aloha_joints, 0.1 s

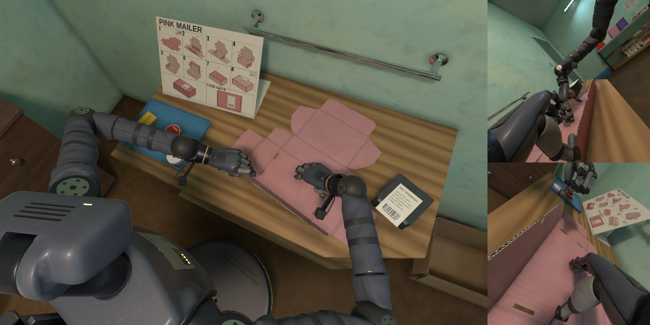R joints 51 42 -61 90 89 -60 -52, 533 -130 13, 8 4 -100, 11 99 5, 96, tips 15 -16 120, 21 106 124, 4 107 125, -13 107 122, -28 104 102. L joints 57 60 -87 125 51 -8 6, 417 44 90, 26 -49 -83, -28 79 -55, 30, tips 16 -16 107, 16 -78 107, 6 -43 74, -10 -40 66, -21 -39 60. Torso joints 626. Base. Camera 202 -248 945, 26 35 -90, 61 -78 -12
[0.990, 1.043, -1.527, 2.186, 0.895, -0.145, 0.109, 0.31, 0.016, -0.016, 0.107, 0.016, -0.078, 0.107, 0.006, -0.043, 0.074, -0.010, -0.040, 0.066, -0.021, -0.039, 0.060, 0.886, 0.731, -1.067, 1.567, 1.556, -1.041, -0.902, 1.00, 0.015, -0.016, 0.120, 0.021, 0.106, 0.124, 0.004, 0.107, 0.125, -0.013, 0.107, 0.122, -0.028, 0.104, 0.102, 0.626, 0.000, 0.000, 0.000]

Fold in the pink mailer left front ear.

[1.347, 1.016, -1.951, 2.132, 1.021, 0.083, 0.033, 0.31, 0.016, -0.016, 0.107, 0.016, -0.078, 0.107, 0.006, -0.043, 0.075, -0.010, -0.040, 0.066, -0.021, -0.039, 0.059, 0.887, 0.717, -1.092, 1.541, 1.539, -1.065, -0.906, 0.96, 0.015, -0.015, 0.120, 0.021, 0.106, 0.124, 0.008, 0.099, 0.127, -0.013, 0.107, 0.122, -0.028, 0.104, 0.102, 0.625, 0.000, 0.000, 0.000]
